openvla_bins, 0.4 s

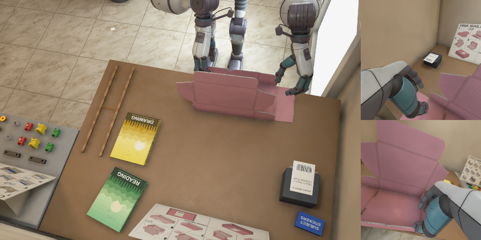R 118 -230 1389, 28 45 85, -44 84 -31, 36, tips 21 30 153, 30 86 154, 6 86 154. L 389 -131 1265, -33 57 75, -60 -74 30, 40, tips 21 -28 153, 30 -88 154, 6 -88 154. Base. Camera 2087, -8 -43 -90

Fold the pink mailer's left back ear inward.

133 123 138 119 82 97 77 128 128 128 128 128 128 128 128 128 161 155 150 137 93 97 87 128 128 128 128 128 128 128 128 128 128 128 128
